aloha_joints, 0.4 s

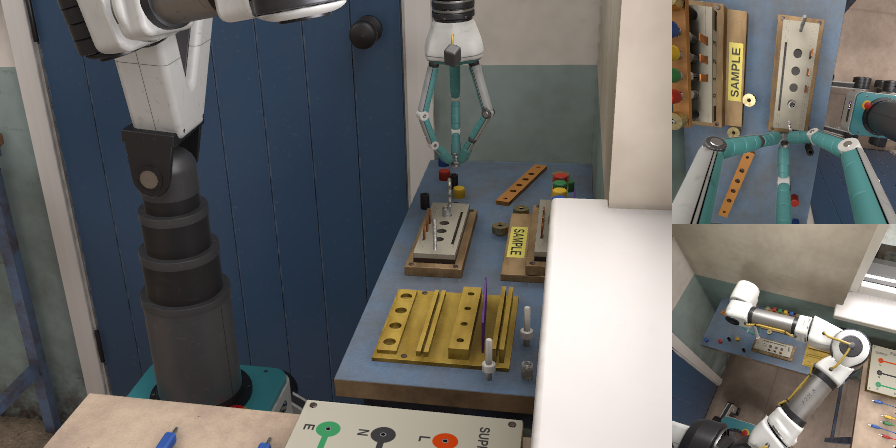R joints 109 33 -99 122 99 -83 -69, 501 -39 114, 0 0 -100, -92 40 0, 8, tips 0 -10 200, 9 6 200, -9 5 201. Torso joints 280. Base. Camera 668 -1287 569, -25 88 -41, 97 25 -7
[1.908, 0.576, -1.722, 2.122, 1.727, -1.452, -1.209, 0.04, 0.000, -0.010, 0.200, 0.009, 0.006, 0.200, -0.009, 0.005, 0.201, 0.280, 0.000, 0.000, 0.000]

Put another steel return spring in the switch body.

[1.867, 0.726, -1.745, 2.207, 1.662, -1.457, -1.869, 0.00, 0.000, 0.001, 0.196, -0.005, -0.002, 0.195, 0.004, -0.004, 0.195, 0.280, 0.000, 0.000, 0.000]
